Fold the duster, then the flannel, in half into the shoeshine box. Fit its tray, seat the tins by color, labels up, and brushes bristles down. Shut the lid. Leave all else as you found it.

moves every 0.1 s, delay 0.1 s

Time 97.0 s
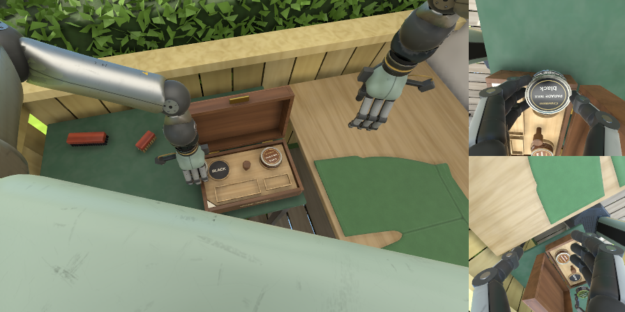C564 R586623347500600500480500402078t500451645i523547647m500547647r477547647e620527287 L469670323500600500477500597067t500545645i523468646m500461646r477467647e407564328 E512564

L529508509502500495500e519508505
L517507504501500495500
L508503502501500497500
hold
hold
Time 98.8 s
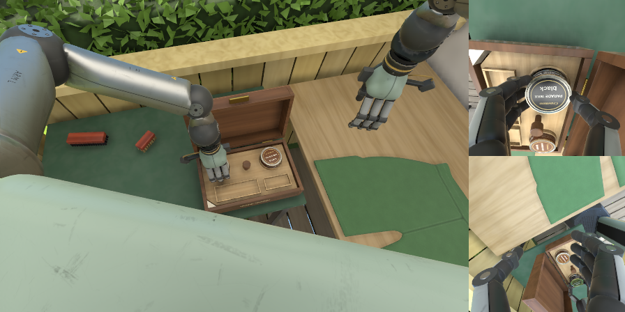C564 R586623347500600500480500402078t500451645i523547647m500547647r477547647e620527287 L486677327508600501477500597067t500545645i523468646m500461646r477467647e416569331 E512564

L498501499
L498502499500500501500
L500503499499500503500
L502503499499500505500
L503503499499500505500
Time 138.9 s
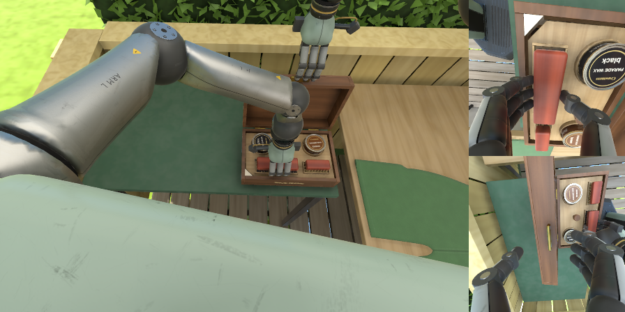C564 R550616383500600500497500400078t500451645i523547647m500547647r477547647e571529313 L536676331506600500502500600038t500529644i523472646m500472646r477472646e468569332 E512564

L500500499500499500500t500501500i500499500m500499500r500499500
hold
Lt500500499i500499500m500499500r500499500
L499500499500499500500t500501500i500498500m500499500r500499500
Lt500504500i500495500m500495500r500494500
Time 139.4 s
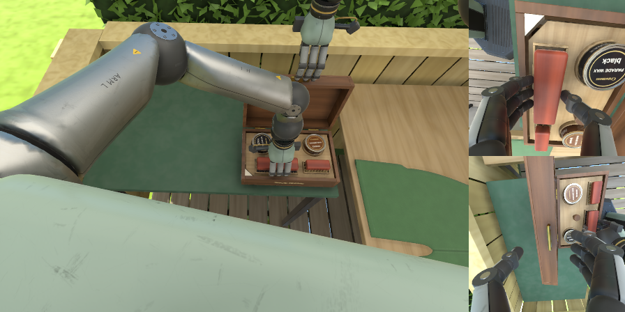C564 R550616383500600500497500400078t500451645i523547647m500547647r477547647e571529313 L536676331506600500501500600042t500531645i523471646m500471646r477471647e468569332 E512564

L500498499t500509500i500492500m500492500r500491500
L500492499500500501500t500511500i500490500m500490500r500490500
L499483500500500502500t500508500
L494472500500501503500e499478505
L485464502500502504500
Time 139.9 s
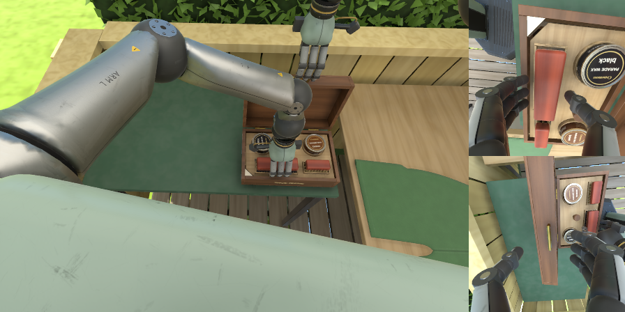C564 R550616383500600500497500400078t500451645i523547647m500547647r477547647e571529312 L536673331504600500500500600060t500540644i523462647m500462646r477461647e468567333 E512564

L468472505
L453483508
L446490509
L445491510
L446492509500500501500
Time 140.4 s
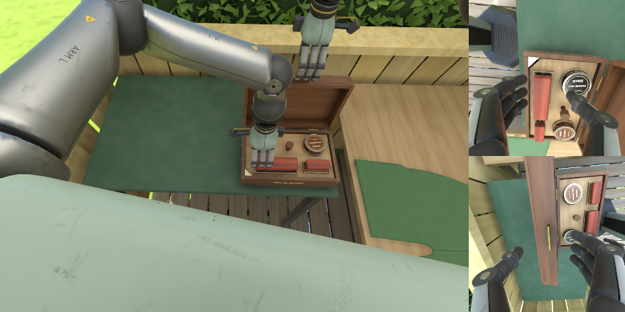C564 R550616383500600500497500400078t500451645i523547647m500547647r477547647e571529312 L517660335501600500502500600063t500541644i523460646m500460646r477460647e451556338 E512564

L447492509
L449492508e452488495
L454493508e457489493
L465494506e467492493
L477497503e480497495
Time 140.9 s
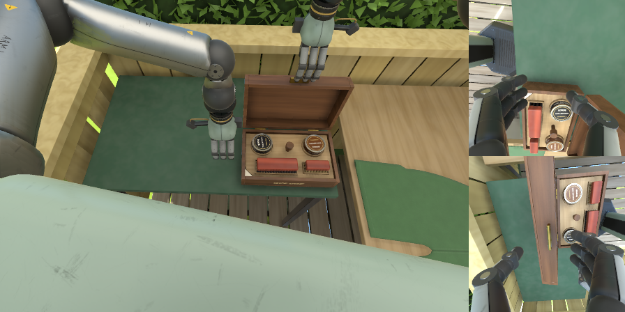C564 R550617383500600500497500400078t500451645i523547647m500547647r477547647e571530313 L490657339501600500502500600063t500541644i523460646m500460646r477460647e424552336 E512564

L490497502e492496498
hold
L501499499
hold
hold
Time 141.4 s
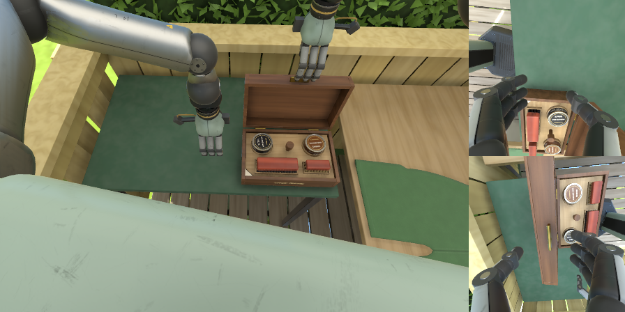C564 R550616383500600500497500400078t500451645i523547647m500547647r477547647e571529312 L483655341501600500502500600063t500541644i523460646m500460646r477460647e419550334 E512564

hold
R500508497
R501517496
R501526496
R500531495500499500500
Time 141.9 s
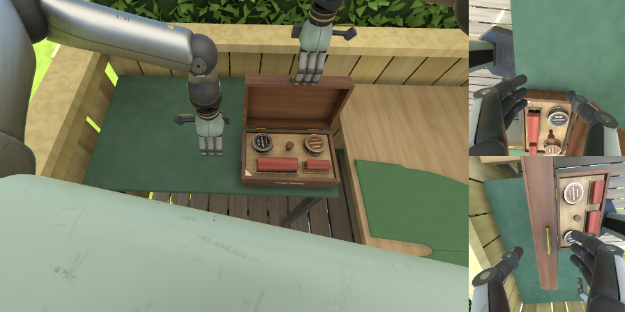C564 R551621382500600500497500400078t500451645i523547647m500547647r477547647e572531313 L483655340500600500502500600063t500541644i523460646m500460646r477460647e419550334 E512564

R500533493
R500530490
R500518474
R500505459
R500500451
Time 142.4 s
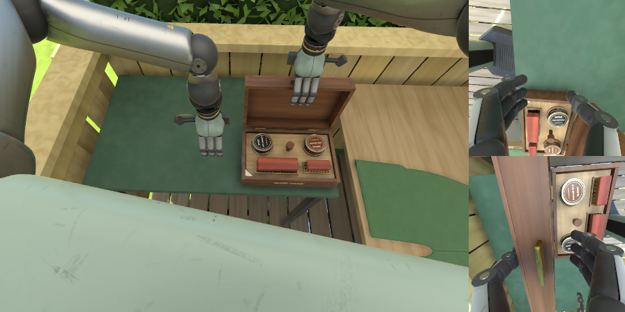C564 R551636374500600500498500400079t500450645i523547647m500547647r477547647e579539312 L484655340500600499502501600063t500541644i523460646m500460646r477460647e419550334 E512564

R499503450501500500500
R499509450503499500500t500502501
R498515451506499500500e533503484
R499519456511500500500
R499521461516500500500t500501500
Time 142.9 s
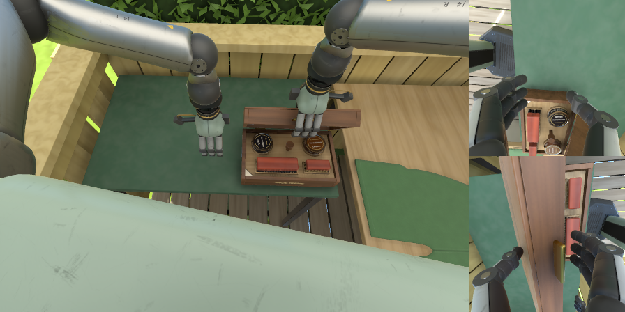C564 R550640349501600508498508400078t500451645i523547647m500547647r477547647e601537304 L483655340500600500502500600063t500541644i523460646m500460646r477460647e419550334 E512564

R499524463518499500500
R499525467519499500500
R499527471519500500500t500499500
R499530474518500500500
R498530479517500500500e506532494
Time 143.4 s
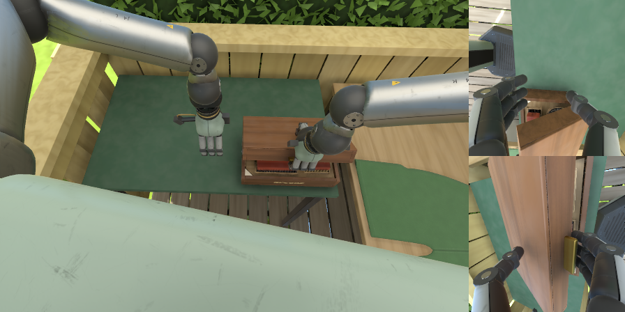C564 R550654332500591541499541409078t500452645i523547647m500547647r477547647e613547297 L483655341500600500502500600063t500541644i523460646m500460646r477460647e419550335 E512564

R498528482517500500500e507534489
R499525485515500499500e505527492
R500522488512500499500e490508507
R498518492509500500500e486502512
R499513497507500500500e494509503
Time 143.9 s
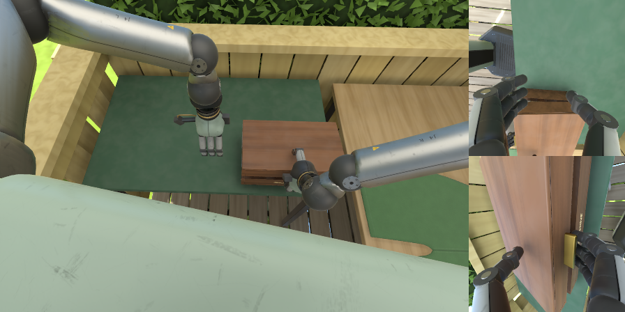C564 R549669324501578563499563422079t500451645i523548647m500548647r477547647e613562296 L483655341500600500502500600063t500541644i523460646m500460646r477460647e419550335 E512564

R501508498m500499500e501512496
R502504498502500501500e502506497
R500502499e501505498
R499502500e501504498
R498502500i500498500e501506497
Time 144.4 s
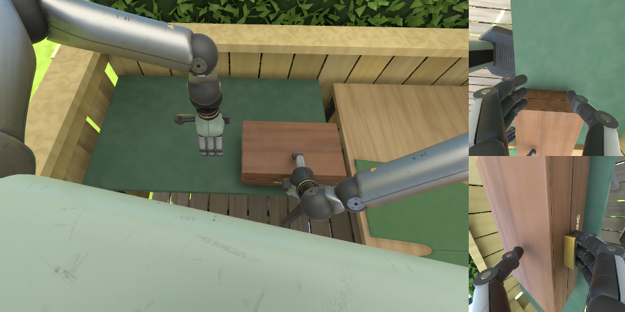C564 R550672323501575567499567425079t500451645i523548647m500548647r477547647e612566295 L483655341500600500502500600063t500541644i523460646m500460646r477460647e419550335 E512564

R499502499e501506497
R500503498e502505497
R500503497i500500499e501507497
R499499492i500501500e504505495
R499493486499500500500e508503492
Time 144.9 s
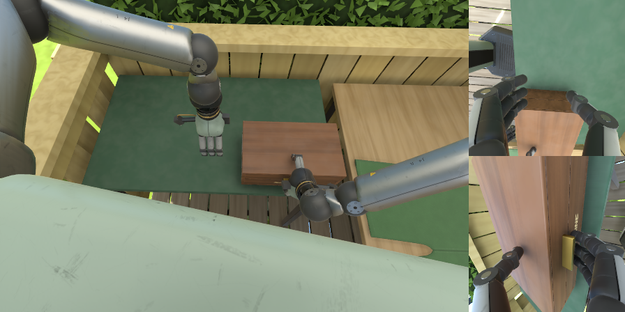C564 R550674323501574567499567426078t500451645i523546646m500547647r477547647e613569294 L483655341500600500502500600063t500541644i523460646m500460646r477460647e419550335 E512564

R499489486497500500500
R499486492496500500500
R501484497496500500500
R501484498496500501500
R501483498496499500500e518519464
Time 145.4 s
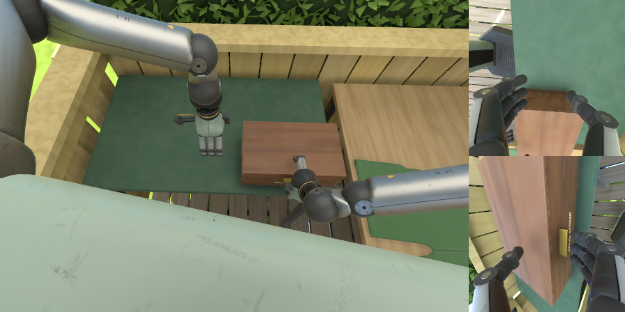C564 R549667318501579562499562421078t500451645i523547647m500547647r477547647e624573282 L483655341500600500502500600063t500541644i523460646m500460646r477460647e419550335 E512564

R501483498495499500500e508521473
R503483500495500500500
R508484504495500499500
R510483506494500499500
R510484506493500499500e494490518
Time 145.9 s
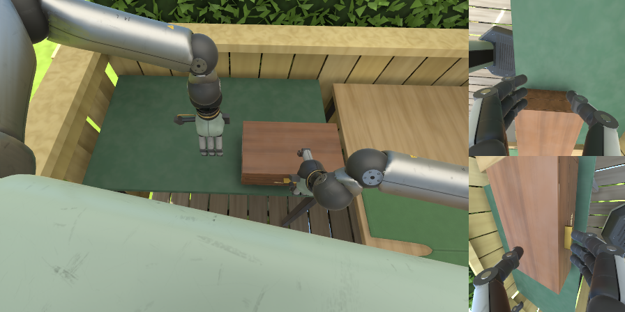C564 R552659319500584554499554416078t500451645i523547647m500547647r477547647e628583269 L483655341500600500502500600063t500541644i523460646m500460646r477460647e419550335 E512564

R509484506493500499500e496479522
R510482506492500499500e498473521
R514475509489500500500e502458520
R518468512486501500500e504445519
R516471511488501500500e502450513
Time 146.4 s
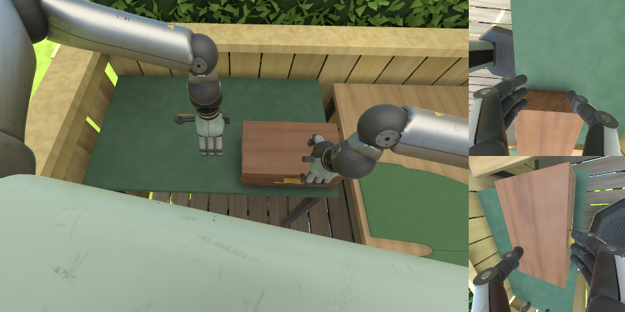C564 R558647323500592540499540408078t500451645i523547647m500547647r477547647e627570278 L483655341500600500502500600063t500541644i523460646m500460646r477460647e419550335 E512564

R510479507491500500500e502465507
R505489503e501482503
hold
R500499500
hold
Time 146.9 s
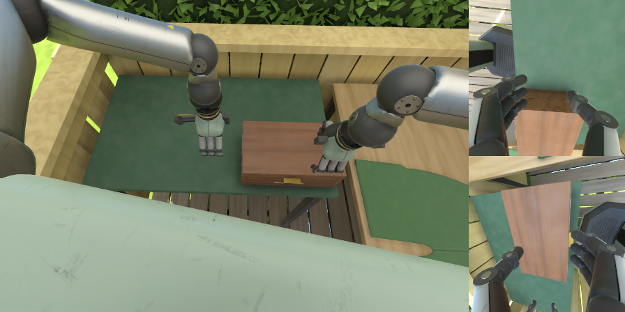C564 R562640326500596529498529404078t500451645i523547647m500547647r477547647e628554282 L483655341500600500502500600063t500541644i523460646m500460646r477460647e419550335 E512564

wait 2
R499500499
hold
R499500500
hold
R499500499
hold
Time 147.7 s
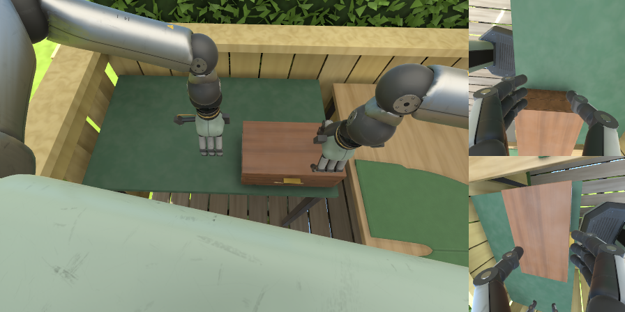C564 R562640326501596529498529404078t500451645i523547647m500547647r477547647e628554282 L483655341500600500502500600063t500541644i523460646m500460646r477460647e419550335 E512564

hold
hold
hold
hold
hold
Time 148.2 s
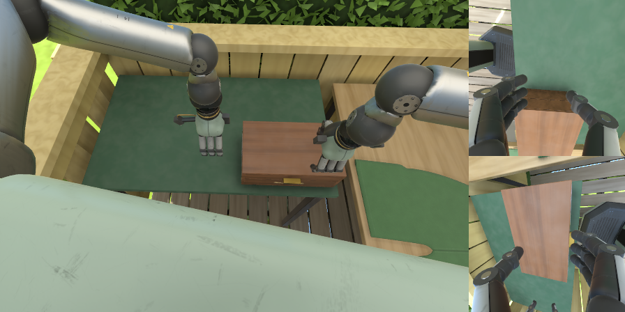C564 R562640326501596529498529404078t500451645i523547647m500547647r477547647e628555282 L483655341500600500502500600063t500541644i523460646m500460646r477460647e419550335 E512564

hold
hold
hold
hold
hold
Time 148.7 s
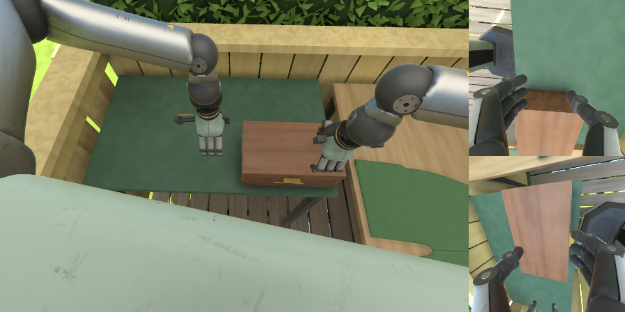C564 R562640326501596529498529404078t500451645i523547647m500547647r477547647e628555282 L483655341500600500502500600063t500541644i523460646m500460646r477460647e419550335 E512564

done
